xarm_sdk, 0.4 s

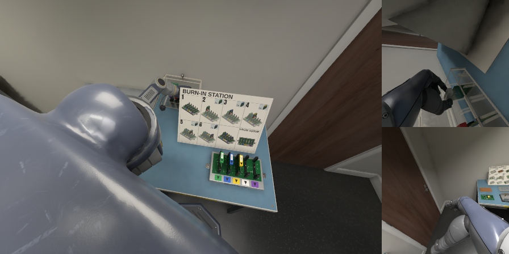R 406 -411 587, 58 48 -67, 61 -79 -4, 96, tips 15 -12 123, 21 106 124, 4 106 125, -13 107 122, -28 104 102. L 528 529 86, 56 33 -76, -51 86 0, 9, tips 15 -30 124, 16 -64 126, 6 -44 74, -10 -40 66, -21 -39 60. Base. Head 45 56. Camera 83 51 722, 39 40 -83, 71 -70 0
right.set_servo_cartesian([406.5, -411.5, 586.6, -176.2, -48.2, 34.5])
right.set_gripper_position(850)
right.move_thumb(14.9, -11.9, 123.1)
right.move_index(21.1, 105.6, 124.2)
right.move_middle(3.9, 106.2, 125.3)
right.move_ring(-12.6, 106.7, 121.6)
right.move_little(-28.2, 104.3, 102.2)
left.set_servo_cartesian([527.5, 528.7, 85.8, -179.7, 40.9, -149.0])
left.set_gripper_position(78)
left.move_thumb(15.5, -29.9, 124.5)
left.move_index(15.6, -63.6, 125.6)
left.move_middle(6.2, -43.9, 73.7)
left.move_ring(-10.1, -39.9, 66.2)
left.move_little(-21.0, -39.0, 59.6)
base.move(0.0, 0.0, 0.0)
head.move(45.3, 55.7)

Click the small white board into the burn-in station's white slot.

right.set_servo_cartesian([406.5, -411.4, 586.6, -176.3, -48.2, 34.6])
left.set_servo_cartesian([528.4, 528.8, 85.2, -179.8, 40.9, -149.1])
left.set_gripper_position(2)
left.move_thumb(14.7, -36.2, 124.5)
left.move_index(15.6, -56.6, 125.8)
left.move_middle(6.2, -43.9, 73.8)
left.move_ring(-10.2, -40.3, 65.9)
left.move_little(-21.0, -39.1, 59.0)
head.move(45.2, 55.7)
